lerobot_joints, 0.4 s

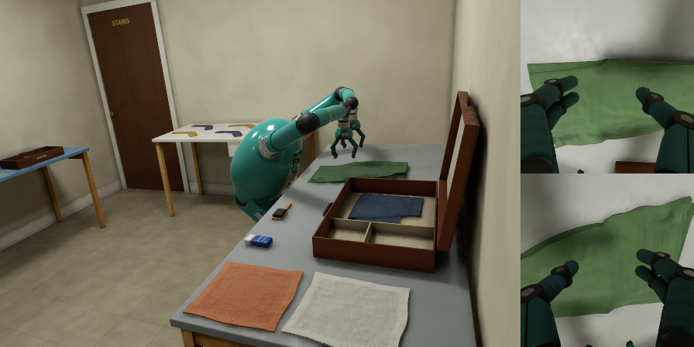R joints 145 66 -88 112 -63 89 75, 445 -107 933, -1 -1 -100, -100 -1 1, 72, tips 0 -45 146, 12 44 147, -12 44 146. L joints 149 66 -94 112 -62 85 73, 448 107 930, 0 0 -100, 100 -1 0, 72, tips 0 45 145, 12 -44 146, -12 -44 147. Torso joints 311. Base. Camera 837 -1994 1506, -40 86 -31, 92 39 -10
{"right_j1.pos": 145.4, "right_j2.pos": 65.7, "right_j3.pos": -88.0, "right_j4.pos": 111.8, "right_j5.pos": -63.2, "right_j6.pos": 89.0, "right_j7.pos": 74.9, "right_grip.pos": 57, "right_thumb_x.pos": 0.0, "right_thumb_y.pos": -45.3, "right_thumb_z.pos": 145.6, "right_index_x.pos": 11.5, "right_index_y.pos": 43.8, "right_index_z.pos": 146.5, "right_middle_x.pos": -11.5, "right_middle_y.pos": 44.0, "right_middle_z.pos": 146.5, "left_j1.pos": 149.2, "left_j2.pos": 65.8, "left_j3.pos": -93.8, "left_j4.pos": 111.7, "left_j5.pos": -61.8, "left_j6.pos": 85.2, "left_j7.pos": 73.2, "left_grip.pos": 57, "left_thumb_x.pos": 0.0, "left_thumb_y.pos": 45.3, "left_thumb_z.pos": 145.4, "left_index_x.pos": 11.5, "left_index_y.pos": -43.8, "left_index_z.pos": 146.3, "left_middle_x.pos": -11.5, "left_middle_y.pos": -44.1, "left_middle_z.pos": 146.8, "t1.pos": 311.3, "forward.pos": 0.0, "left.pos": 0.0, "turn_left.pos": 0.0}

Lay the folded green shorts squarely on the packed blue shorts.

{"right_j1.pos": 140.6, "right_j2.pos": 65.2, "right_j3.pos": -89.7, "right_j4.pos": 113.5, "right_j5.pos": -68.1, "right_j6.pos": 84.8, "right_j7.pos": 75.3, "right_grip.pos": 57, "right_thumb_x.pos": 0.0, "right_thumb_y.pos": -45.6, "right_thumb_z.pos": 145.6, "right_index_x.pos": 11.5, "right_index_y.pos": 43.9, "right_index_z.pos": 146.5, "right_middle_x.pos": -11.5, "right_middle_y.pos": 44.4, "right_middle_z.pos": 146.5, "left_j1.pos": 144.7, "left_j2.pos": 63.2, "left_j3.pos": -95.3, "left_j4.pos": 112.3, "left_j5.pos": -66.5, "left_j6.pos": 80.6, "left_j7.pos": 74.8, "left_grip.pos": 58, "left_thumb_x.pos": 0.0, "left_thumb_y.pos": 45.6, "left_thumb_z.pos": 145.4, "left_index_x.pos": 11.5, "left_index_y.pos": -44.2, "left_index_z.pos": 146.3, "left_middle_x.pos": -11.5, "left_middle_y.pos": -43.8, "left_middle_z.pos": 146.2, "t1.pos": 311.3, "forward.pos": 0.2, "left.pos": 0.1, "turn_left.pos": 0.0}
